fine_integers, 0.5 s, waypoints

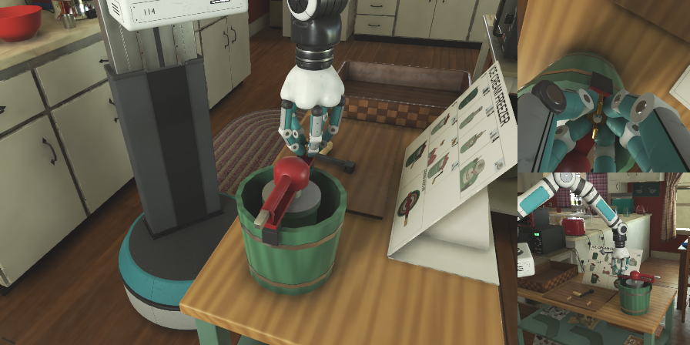R 648 75 211, 0 -1 -100, 99 17 0, 10, tips 0 -18 146, 11 -3 147, 5 7 148, -6 10 148, -18 -5 147. Camera 1132 -288 572, -73 38 -57, 49 87 -4
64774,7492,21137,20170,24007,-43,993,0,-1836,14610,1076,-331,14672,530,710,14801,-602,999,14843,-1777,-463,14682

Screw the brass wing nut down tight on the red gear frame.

64763,7036,21117,29385,10959,19,0,0,-873,14110,-554,210,13680,-608,-826,13598,515,-659,13568,-83,-162,13784
